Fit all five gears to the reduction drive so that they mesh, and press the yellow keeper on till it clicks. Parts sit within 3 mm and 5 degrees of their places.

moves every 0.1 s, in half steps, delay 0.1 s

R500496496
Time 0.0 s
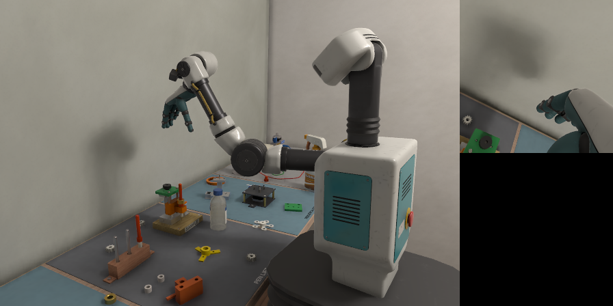C516 R460555522500600500420500560096t515488623i521606624m504606625r487607622l472604602e518569481

R500490496
R502476496e502478500
R502458496e506460499
R503440494e508442499
R503440494e506442501
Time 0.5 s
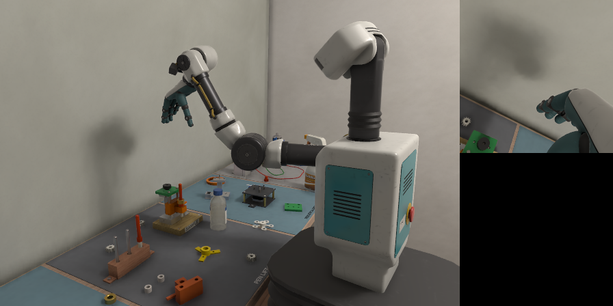C516 R460547522500600500420500560096t515488623i521606624m504606625r487607622l472604602e519562481

R500452496e506452501
R500460500e506458501
R498460500e504460498
R500460498e504460498
R500472496e504470496
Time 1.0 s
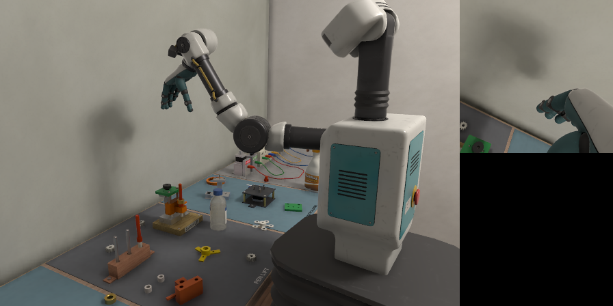C516 R460538522500600500420500560096t515488623i521606624m504606625r487607622l472604602e520552482

hold
hold
R498502498
hold
hold
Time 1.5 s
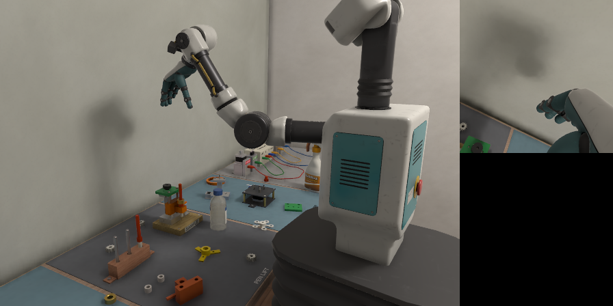C516 R460536522500600500420500560096t515488623i521606624m504606625r487607622l472604602e520549481

hold
B496500505
B489498516
B478497530
R509492491 B468495543
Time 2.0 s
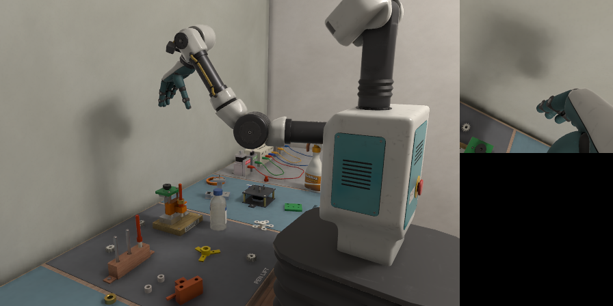C516 R459536516500600499418501557096t515488623i521606624m504606625r487607622l472604602e521549477

B460493555
B453491565
B448490573
B444489577
B443488580
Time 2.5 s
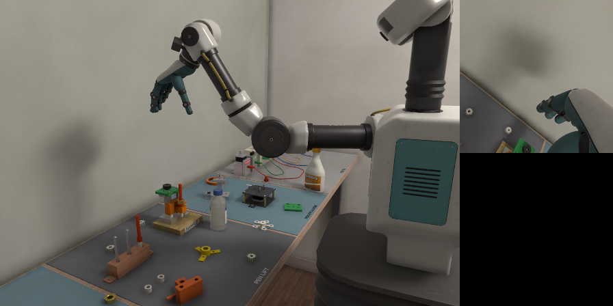C516 R463535480500600500408500539096t515488623i521606624m504606625r487607622l472604602e530549458

B442489580
B445489576
B448490572
B454491564
B461493555
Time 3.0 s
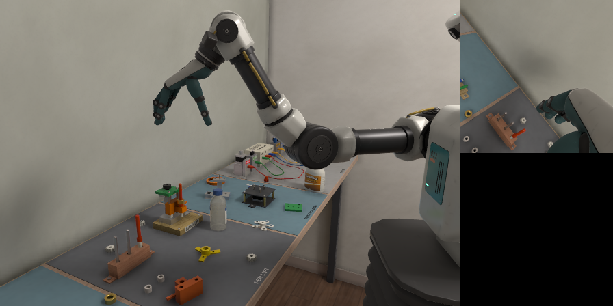C516 R480535434500600500401500511096t515488623i521606624m504606625r487607622l472604602e552548430

B469495543
B480497529
B489498516
hold
hold
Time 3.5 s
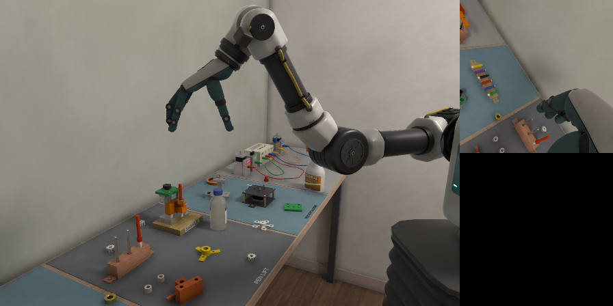C516 R489535421500600500400500501096t515488623i521606624m504606625r487607622l472604602e560548424

hold
hold
hold
hold
hold
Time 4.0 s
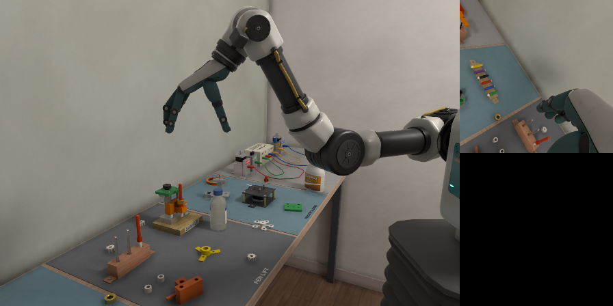C516 R488535421500600500400500501096t515488623i521606624m504606625r487607622l472604602e560548424

hold
hold
hold
hold
hold
Ri501500500r500489501l500498501
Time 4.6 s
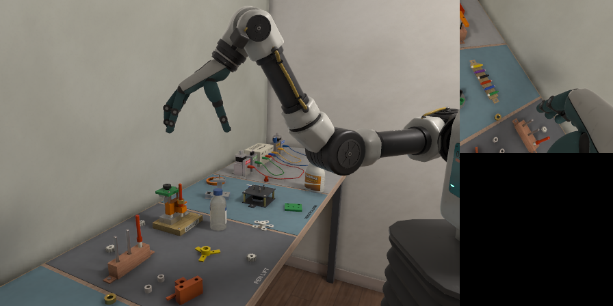C516 R488536421500600500400500501096t515488623i521606624m504606625r487607622l472604602e560548424

Ri502500500m501500500r500458494l502476507
Ri502500500m502500500r502437467l506446496
Rm502500500r503450448l507440468
Rl505463455
Rl501489465
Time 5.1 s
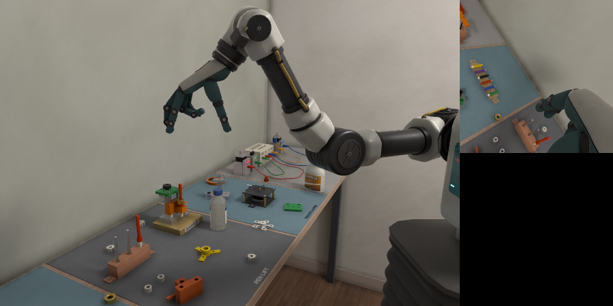C516 R488536421500600500400500501096t515488623i523606624m506606625r490540580l478541586e560548424

Rl500500486
Rt500501500i500499500m500499500r500501495l500501494
R497518508498498500500t500512501i500485501m500488500
R488550525496494498500
R480582542494490496500t500514501i501487500m500488500
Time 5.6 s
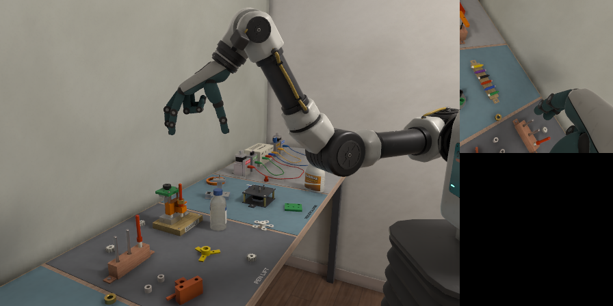C516 R487538422500600499400500500088t515495624i523596626m506599625r490540567l479539560e560549424

R478596550492488497500t500512500i501489500m500488500
R483600553492488497500t500513500i500488500m500488500
R491602553494488499500t500513500i500488500m500488500
R500600552496490500500t500511500i500495500m500488500
R504602551496490500500t500503500i500495500m500495500
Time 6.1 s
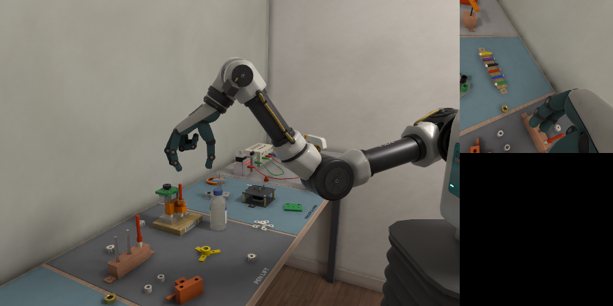C516 R483562435503600494400502490049t515515625i524577625m506581625r490540566l479539560e560567433

R510602551496488500500t500502500m500495500
R516600552498488502500t500499500i500499500m500499500
R522598552500488502500t500508499i500497500m500495499r500500498l500500499
R528598553500488502500t500501500i500499500m500499500r500500499l501500500
R536596549500486502500t500508499i500495499m500495499r500500499l500500499
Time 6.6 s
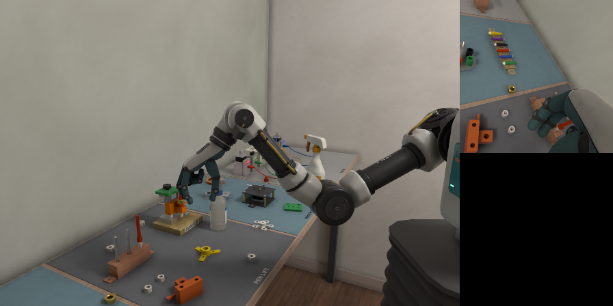C516 R486590449503600492402501480037t515521624i524573625m506573625r490540565l479539559e568591447

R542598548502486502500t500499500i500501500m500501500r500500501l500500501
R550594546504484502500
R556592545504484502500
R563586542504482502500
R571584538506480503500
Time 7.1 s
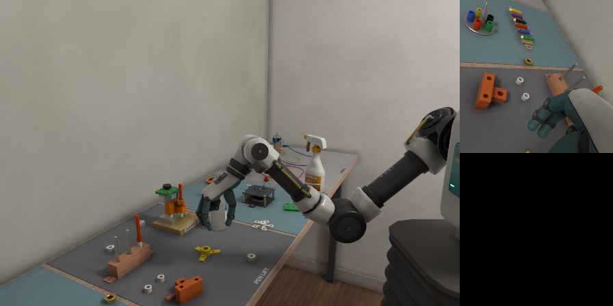C516 R497612460502600494405500468038t515521624i524573625m506573625r490540566l478539560e580606457

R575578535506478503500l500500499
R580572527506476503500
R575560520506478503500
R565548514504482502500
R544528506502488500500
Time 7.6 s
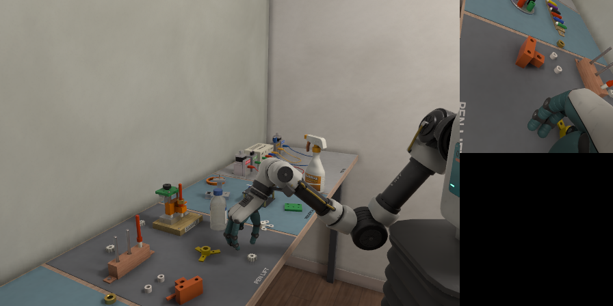C516 R516631468500600500413500450038t515520624i524574625m506573625r490540566l478539559e605620472

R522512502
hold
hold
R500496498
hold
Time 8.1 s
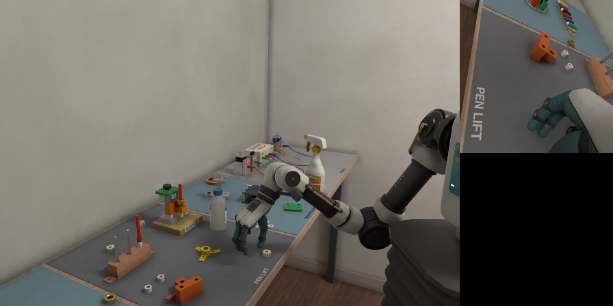C516 R519633468500600500415500448038t515520624i524574625m506573625r490540566l478539559e607621474

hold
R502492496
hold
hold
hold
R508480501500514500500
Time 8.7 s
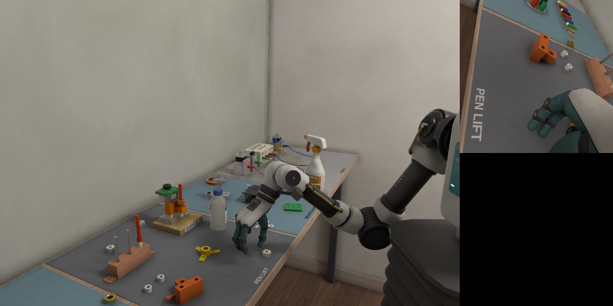C516 R519632468500600500415500448038t515520624i524574625m506573625r490540566l478539559e607621474

R516464505500528500500
R529466511500536500500
R539482515500536500500
R546496520502536500500
R544502522502538500500
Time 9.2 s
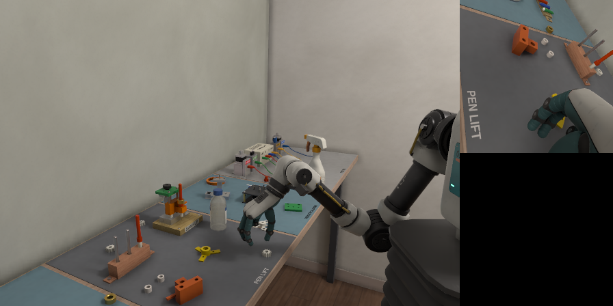C516 R525627471500600499405500470038t515520624i524574625m506573625r490540566l478539559e611623473

R535518515500536500500
R521530508500534500500
R510524501500522500500
R502510498
hold
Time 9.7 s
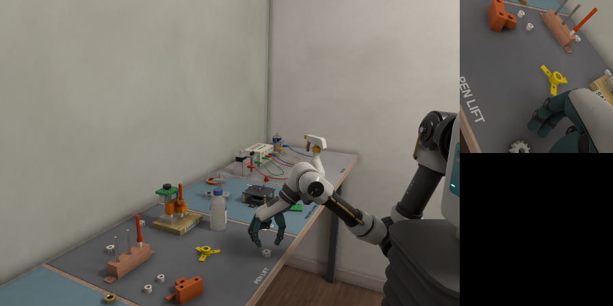C516 R531632474499600500400499495038t515520624i524574625m506573625r490540566l478539559e621626469

hold
hold
R500496498
hold
R498496496
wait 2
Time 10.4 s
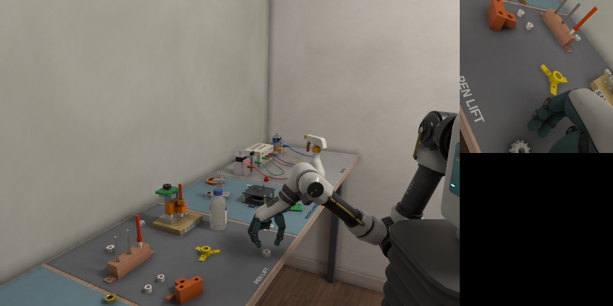C516 R531632474500600500400500495038t515520624i524574625m506573625r490540566l478539559e621626469

R500498498
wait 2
R500516500
R500532502
R500540502502500498500
R500530500
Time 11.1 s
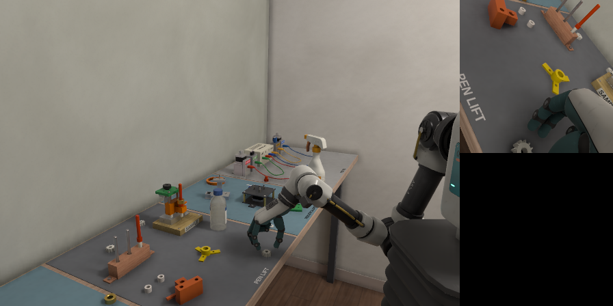C516 R530635474500600500400500495038t515520624i524574625m506573625r490540566l478539559e622627469

R500518498
hold
hold
hold
Rt500504500i500495500m500496500
hold
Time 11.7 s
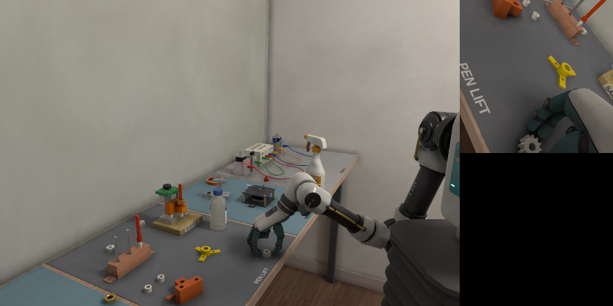C516 R530640475500600501400500495038t515520624i524573625m506573625r490540566l478539559e624627468

Rt500504500i500495500m500496500
Rt500503500i500495500m500496500
Rt500503500i500495500m500496500
Rt500503500i500495500m500496500
Rt500501500i500495500m500496500
